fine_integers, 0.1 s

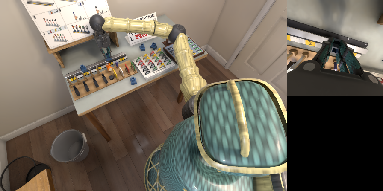R 688 -546 58, -1 1 -100, -71 -70 0, 20. Base. Camera 232 148 817, 14 -49 -86, -97 -26 -1
68794,-54579,5838,-28908,12155,218,1964,0,0,0

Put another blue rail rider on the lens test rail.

68803,-54608,4950,-28896,12196,254,0,-4,0,1
